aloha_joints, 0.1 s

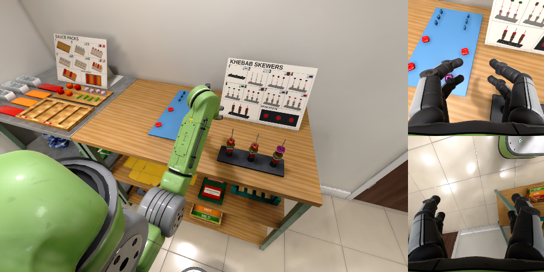R joints 40 -22 62 66 130 134 0, 369 -438 759, 0 0 -100, 0 100 0, 126, tips 18 -74 147, 18 74 147, -18 74 147, -18 -74 147. L joints 6 -17 87 56 20 -100 133, 633 305 1016, 65 26 -71, 37 -93 0, 47, tips 18 32 147, 18 -32 146, -18 -32 146, -18 32 147. Torso joints 640. Base. Head 29 46. Camera 103 38 1488, 61 33 -72, 48 -88 0
[0.108, -0.290, 1.523, 0.974, 0.343, -1.737, 2.323, 0.38, 0.018, 0.032, 0.147, 0.018, -0.032, 0.146, -0.018, -0.032, 0.146, -0.018, 0.032, 0.147, 0.697, -0.385, 1.075, 1.156, 2.274, 2.341, 0.006, 1.00, 0.018, -0.074, 0.147, 0.018, 0.074, 0.147, -0.018, 0.074, 0.147, -0.018, -0.074, 0.147, 0.640, 0.000, 0.000, 0.000, 0.498, 0.801]

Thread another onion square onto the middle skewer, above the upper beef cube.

[0.207, -0.289, 1.449, 0.970, 0.319, -1.626, 2.257, 0.38, 0.018, 0.031, 0.146, 0.018, -0.032, 0.146, -0.018, -0.032, 0.146, -0.018, 0.033, 0.146, 0.696, -0.385, 1.075, 1.156, 2.274, 2.341, 0.006, 1.00, 0.018, -0.074, 0.147, 0.018, 0.074, 0.147, -0.018, 0.074, 0.147, -0.018, -0.074, 0.147, 0.640, 0.000, 0.000, 0.000, 0.496, 0.800]
